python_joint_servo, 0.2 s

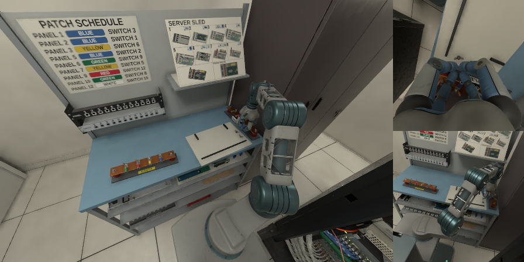R joints 82 -55 32 76 0 72 -9, 484 -373 99, 0 0 -100, 95 -31 0, 14, tips 0 -17 157, 16 0 157, 0 16 157, -16 0 157. Torso joints 550. Base. Camera 16 134 675, 67 -25 -70, -35 -94 0
arm.servo_j([1.440, -0.961, 0.558, 1.327, -0.002, 1.259, -0.164])
arm.gripper.move(0.014)
arm.move_thumb(0.000, -0.017, 0.157)
arm.move_index(0.016, 0.000, 0.157)
arm.move_middle(0.000, 0.016, 0.157)
arm.move_ring(-0.016, 0.000, 0.157)
torso.move(0.550)
base.move(0.000, 0.000, 0.000)

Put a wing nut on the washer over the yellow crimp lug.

arm.servo_j([1.441, -0.966, 0.555, 1.331, 0.005, 1.255, -0.165])
